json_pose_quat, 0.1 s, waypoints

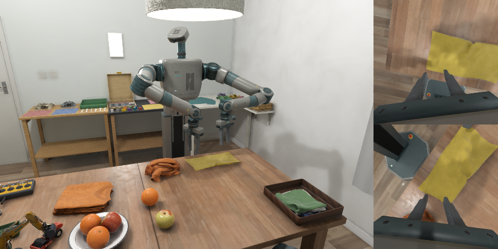R 476 -43 97, -4 3 -100, 87 49 -2, 50. L 402 212 92, 5 2 -100, 36 -93 0, 53. Base. Camera 1727 -477 712, -91 28 -32, 30 96 0
{"right": {"position": [0.476, -0.043, 0.097], "rotation": [0.026, -0.505, -0.863, -0.003], "gripper": 0.050}, "left": {"position": [0.402, 0.212, 0.092], "rotation": [0.005, -0.983, -0.185, -0.025], "gripper": 0.053}, "base": [0.000, 0.000, 0.000]}

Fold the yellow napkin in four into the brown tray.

{"right": {"position": [0.513, -0.018, 0.097], "rotation": [0.039, -0.390, -0.920, -0.007], "gripper": 0.053}, "left": {"position": [0.404, 0.194, 0.091], "rotation": [0.005, -0.982, -0.185, -0.024]}}
